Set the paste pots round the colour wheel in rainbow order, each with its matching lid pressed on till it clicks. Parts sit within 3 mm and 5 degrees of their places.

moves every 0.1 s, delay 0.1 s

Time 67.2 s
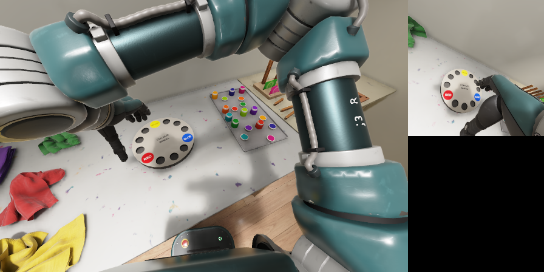C552 R450567301500600499490501599096t515488623i521606624m504606625r487607622l472604602e529510311

R499500499
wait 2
R500500499e499497502
Re499494503
Re498493503
R499502499e497493503
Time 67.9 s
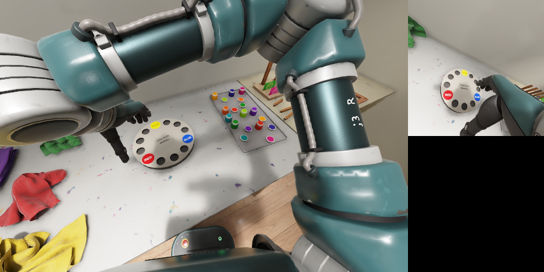C552 R450570301500600499490501599096t515488623i521606624m504606625r487607622l472604602e528511311

Re497491504
Re496490505
Re496490505
Re496489504
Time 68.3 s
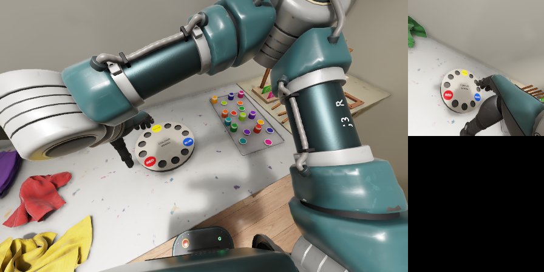C552 R450577301500600499490501599096t515488623i521606624m504606625r487607622l472604602e527514313

Re496489504
Re495489504
Re495490504
Re496490504
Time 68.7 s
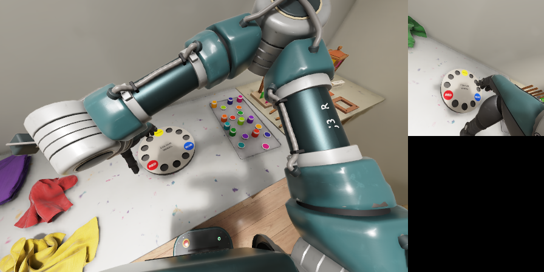C552 R450587301500600499490501599096t515488623i521606624m504606625r487607622l472604602e525519315

Re496490504
Re495490504
Re496492503
Re497494502
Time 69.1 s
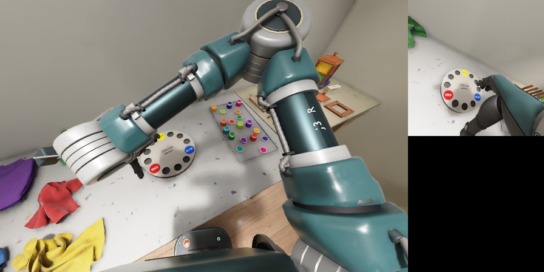C552 R450595301500600499490501599096t515488623i521606624m504606625r487607622l472604602e522523316

R500499500e498495502
Re498495501
hold
hold
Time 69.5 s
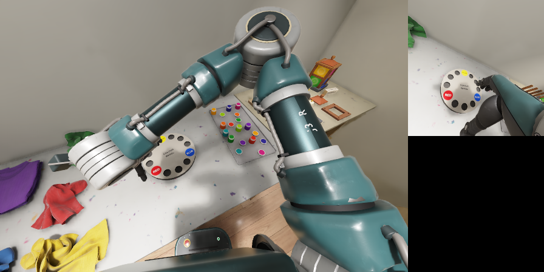C552 R450600301500600499490501599096t515488623i521606624m504606625r487607622l472604602e522526316

hold
hold
B500499502
B503493511
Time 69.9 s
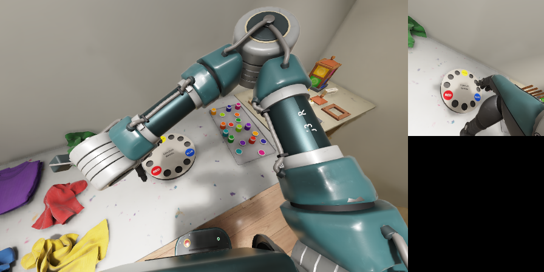C552 R450600301500600499490501599096t515488623i521606624m504606625r487607622l472604602e522525316

B509483527
B516472545
B521464558
B523460566
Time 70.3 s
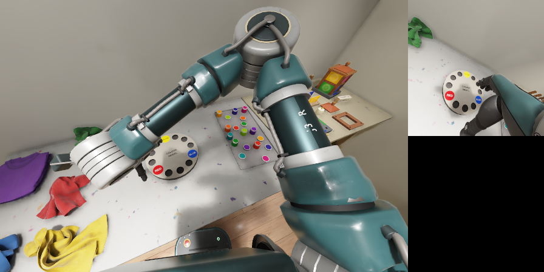C552 R451600302500600499490501599096t515488623i521606624m504606625r487607622l472604602e523526317

B524460567
B522463562
R498499497 B518469551
B512479536
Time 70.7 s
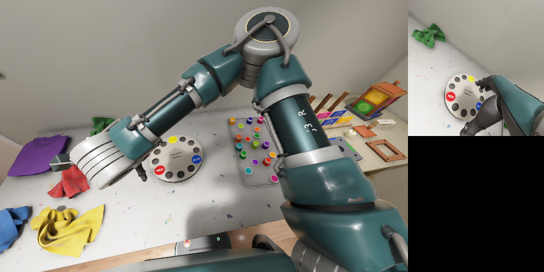C552 R450599301500600499490501599096t515488623i521606624m504606625r487607622l472604602e521525316

B506490518
hold
hold
hold
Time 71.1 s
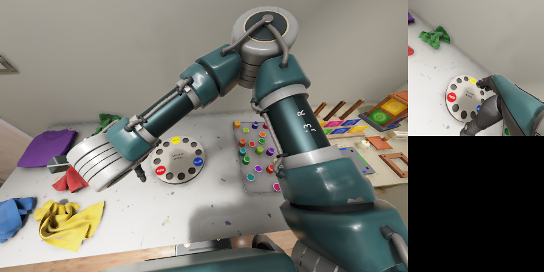C552 R450599301500600499490501599096t515488623i521606624m504606625r487607622l472604602e521525316

hold
hold
hold
hold
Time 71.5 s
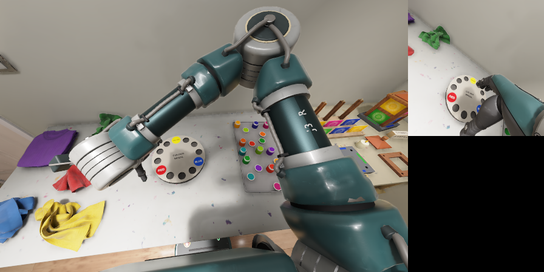C552 R450599301500600499490501599096t515488623i521606624m504606625r487607622l472604602e522525316

hold
hold
Rr500497501
Ri501500500m501500500r500476499l501488505
Ri502500500m502500500r501442481l505457504
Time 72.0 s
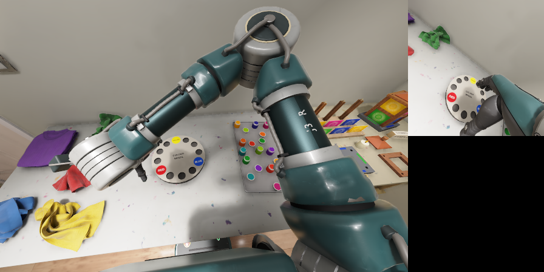C552 R450599301500600499490501599096t515488623i521606624m504606625r487605622l472604602e522525316

Ri502500500r502440455l507437480
Rr502462451l505450456
Rl503478458
Rr501499488
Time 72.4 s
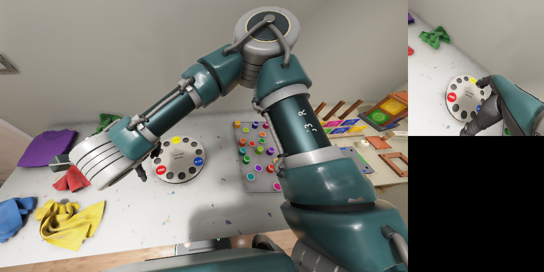C552 R450599301500600499490501599096t515488623i523606624m506606625r489540576l478538575e522525316

hold
R502501500t500503501i501493501m500496500r501501495l500501495
R508503503500501500500t500509501i501488501m500491500
R518507508500502500500t500511501i500486501m500488500
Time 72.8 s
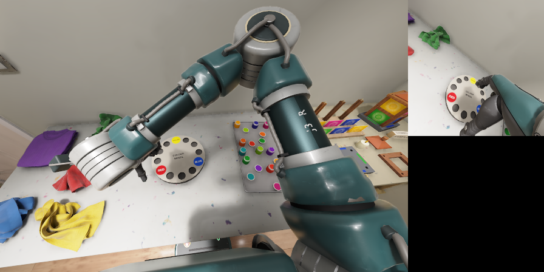C552 R452600302500600499490501600094t515491624i524598625m506602625r490540567l479539560e523526317

R531512515500503500500t500511500i500488500m500488500
R541515520500503500500t500512500i500489500m500488500
R546517522500504500500t500512500i500490500m500488500e548507503
R546518522500504500500t500507500i500496500m501489500e549506500
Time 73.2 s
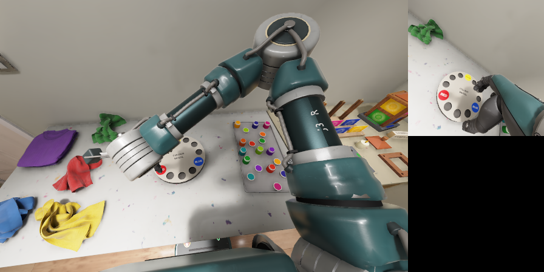C552 R465605309500600499494501600067t515504624i524585626m506589625r491541566l478539559e540529319

R546518521501504500500t500505500i500496500m501495500e550508497
R545518521501504499500t500504500i500498500m500497500e550510495
R545517522500504499500t500502500i500499500e550511491
R545517522500504500500t500510499i500495499m500494499r500500498l500500499e551510487
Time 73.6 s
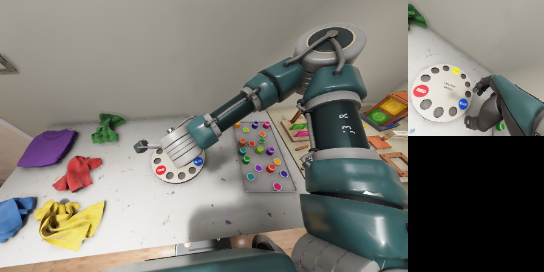C552 R487614320500600499500501600053t515512624i524580626m506581625r491541566l478539559e561533316

R545518522501505500500t500502500i500499500m500499500r499500500l501500500e549511484
R545518522501505500500i500501500e546511481
R545517522500504499500r500500501l500500501e546511478
R545517522500504499500i500501500e544514476
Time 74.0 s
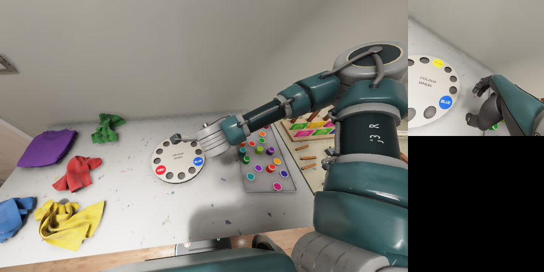C552 R504620328499600499506501600049t515515624i524579625m506579625r490540566l479539559e580537308

R545518522501504500500e543522473
R545517522501504500500e544529469
R545517522500504500500e537525469
R545518522500504500500
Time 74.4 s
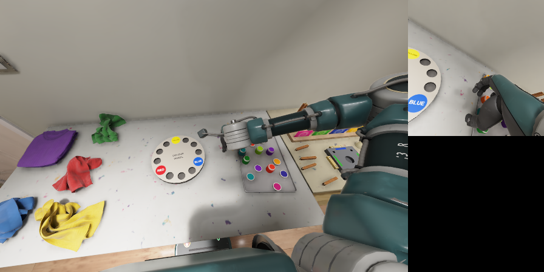C552 R524628338500600499512501599050t515514624i524580625m506579625r490541566l478539560e597547296

R545517522501504500500e525516472
R545517522501505499500e521516475
R546517522501505499500e516511479
R545517522501504500500e512506483
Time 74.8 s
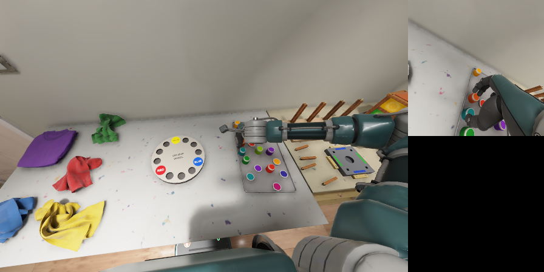C552 R543636348500600500518500598050t515514624i524580625m506579625r490541566l478539560e606552286

R544516522500504500500
R540515519500504500500
R530511514501503500500
R519507509
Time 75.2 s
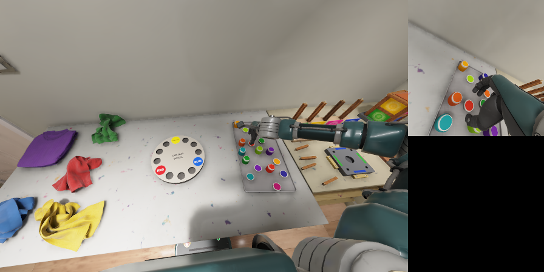C552 R561643357500600499524501597050t515514624i524580625m506579625r490541566l478539560e609554282

R508502504
hold
hold
hold
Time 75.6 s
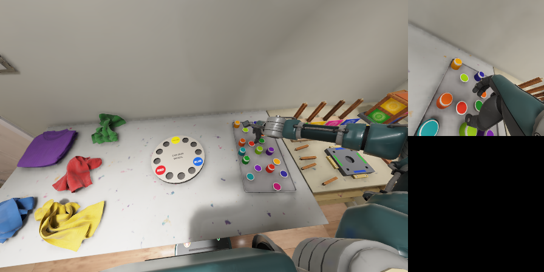C552 R564645359500600500524500597050t515514624i524580625m506579625r490541566l478539560e609555281

hold
R499499498
R498499497
hold
R499499499
hold
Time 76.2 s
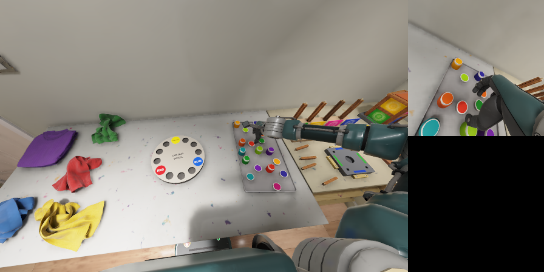C552 R564644358500600500524500597050t515514624i524580625m506579625r490541566l478539560e609555281

hold
R498506499
R497516498
R497524497
R498526498e493509510
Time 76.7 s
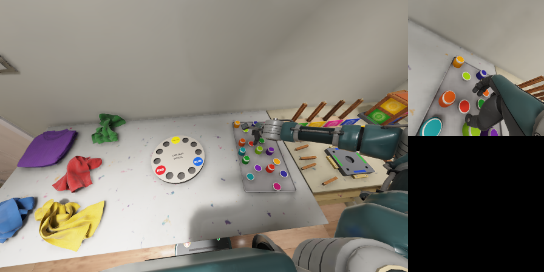C552 R564651358500600500524500597050t515514624i524580625m506579625r490541566l478539560e608557283

R499522499e493505510
R499514499e494505508
R499507499e498505502
hold
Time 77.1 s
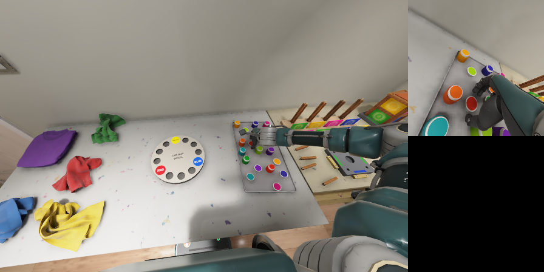C552 R563658358500600500524500597050t515514624i524580625m506579625r490541566l478539560e606559286

hold
hold
hold
R499501499
R499503499
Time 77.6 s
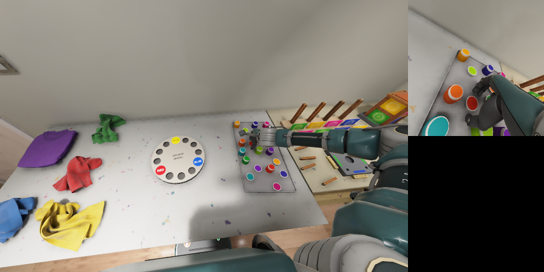C552 R564659358500600500524500597050t515514624i524580625m506579625r490541566l478539560e606560286

R499504499
R499503499
R499503499
R499499499
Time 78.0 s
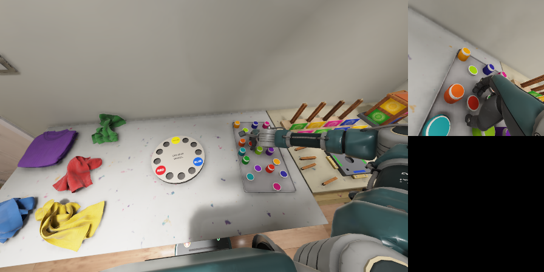C552 R564660358500600500524500597051t515514624i524580625m506579625r490541566l478539560e605561287

Rm500501500
hold
hold
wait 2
Rt500506500i500494500m500494500
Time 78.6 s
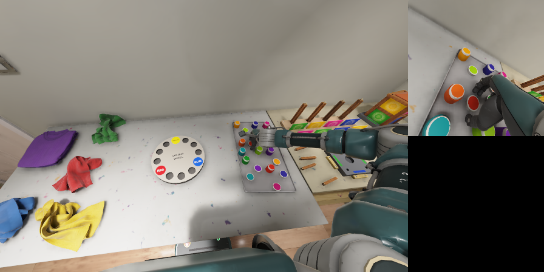C552 R564659358500600500524500597051t515514624i524580625m506580625r490541566l478539560e605561286

R499500498t500511500i500489500m500489500
Rt500508500i500492500m500491500
Rt501511499m500497499r500500499l501500499
Rt502523494i499490498m500491497r500500497l501500497
